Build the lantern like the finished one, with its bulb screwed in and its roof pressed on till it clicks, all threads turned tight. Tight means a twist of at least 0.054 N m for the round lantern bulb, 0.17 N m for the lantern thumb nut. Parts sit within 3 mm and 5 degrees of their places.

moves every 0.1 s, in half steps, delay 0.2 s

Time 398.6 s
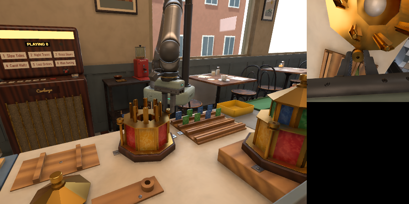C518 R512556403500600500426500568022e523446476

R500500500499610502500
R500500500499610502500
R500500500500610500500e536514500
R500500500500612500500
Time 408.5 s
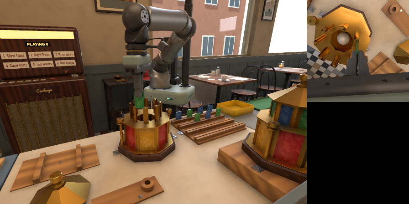C518 R485533379500600500468500405001e535473455

R500546500
R500534500
R500520500
R500510500
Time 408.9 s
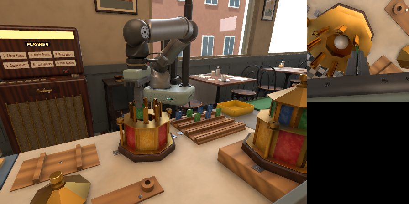C518 R485543379500600500468500405001e537477453

hold
hold
R500502500500500500514
hold
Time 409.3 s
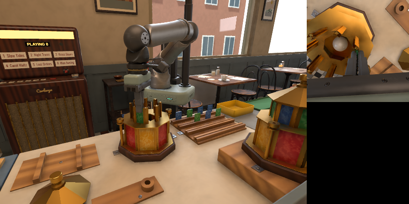C518 R485546379500600499468499405001e537478453

hold
hold
R500490500
R500472500
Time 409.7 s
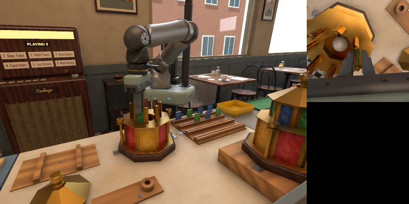C518 R485546379500600499468499405015e537478453

R504454506
R511444517500498500500
R526454535500492500500e529468532
R541480557502482501500
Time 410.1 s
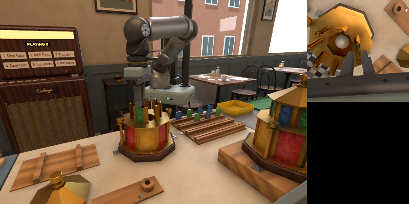C518 R486539380500600499468499405015e537475454

R553502570502474501500
R557514578500470500500
R558518580500466500500e555460571
R560520581502464501500e551464571
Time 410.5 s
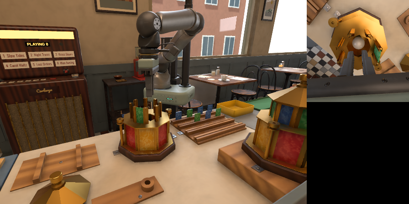C518 R495536393500600500483500401015e546467464

R560520581502464501500e541462574
R558520582502464501500e534462578
R558520580500464500500e527464578
R559520579500466500500e521466578
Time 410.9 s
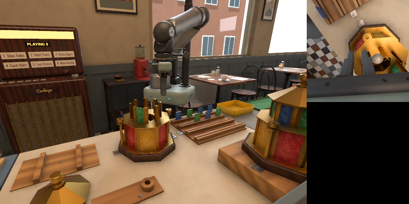C518 R509540412500600500510500401015e557458481

R557528578502468501500e516472574
R554540575502468501500e511478564
R545556563501476498500e512490543
R534576546501488498500
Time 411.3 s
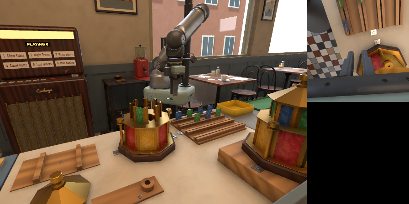C518 R521546429500600500536500407015e562450499

R521588529
R509590512
R501578504
R500556500e512528468
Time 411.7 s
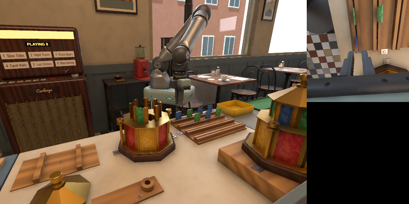C518 R528563438500600500544500410015e565451502

R502530501500500500500
R502512501
hold
hold
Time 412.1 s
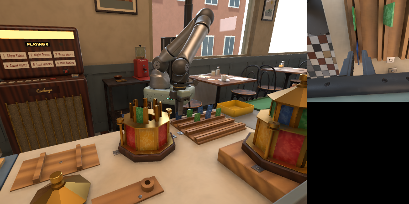C518 R528574439500600500544500410015e567457495

hold
R500500500500500500484
hold
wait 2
R500490500
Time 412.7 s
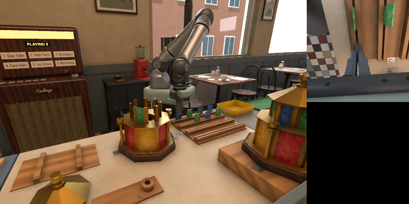C518 R528574439500600500544500410002e568457495

R500472500
R500446500
R499422497e489466547
R499404497e487466553
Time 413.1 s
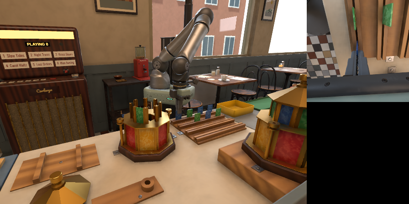C518 R528571439500600500544500410001e567455496

R497398497e484466551
R486402486500494500500e477470534
R470410470500486500500
R457424455502472501500
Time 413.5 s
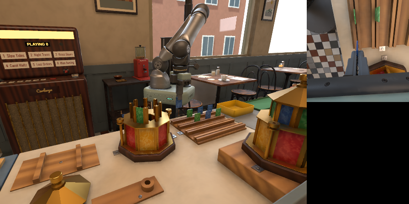C518 R528551438500600500544500410001e564447507

R444444442502454501500
R438462435500442500500
R436470435498438499500e448496443
R438476437498438499500
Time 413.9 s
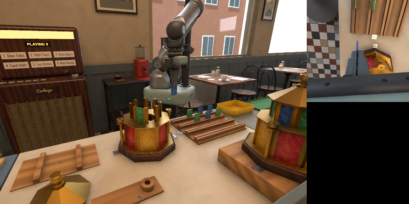C518 R519535429500600501563501422001e554442504

R441478439500438500500
R443478439500438500500
R443478439498440499500
R441478439498440499500e458518445
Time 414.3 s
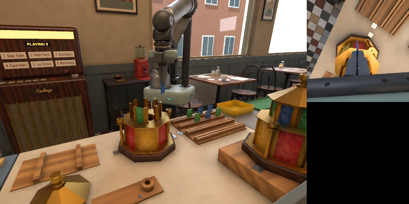C518 R505529415500600501592500460001e543442491

R439478438497438501500
R439480433499438502500
R433478431500442500500
R439492438500452500500
